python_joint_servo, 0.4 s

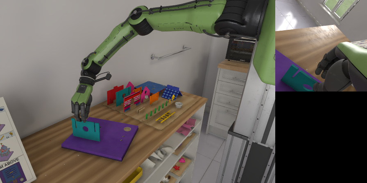R joints -53 88 61 43 68, 311 -618 1005, 5 -1 -100, 91 41 4, 17, tips 15 31 125, 24 62 125, 6 63 125, -10 41 66. Torso joints 875. Base. Camera 755 -7 1439, -73 -56 -39, -61 79 3
arm.servo_j([-0.928, 1.533, 1.063, 0.751, 1.180])
arm.gripper.move(0.017)
arm.move_thumb(0.015, 0.031, 0.125)
arm.move_index(0.024, 0.062, 0.125)
arm.move_middle(0.006, 0.063, 0.125)
arm.move_ring(-0.010, 0.041, 0.066)
torso.move(0.875)
base.move(0.000, 0.000, 0.000)

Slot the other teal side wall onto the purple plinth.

arm.servo_j([-0.929, 1.530, 1.068, 0.744, 1.178])
arm.move_index(0.024, 0.063, 0.125)
torso.move(0.915)
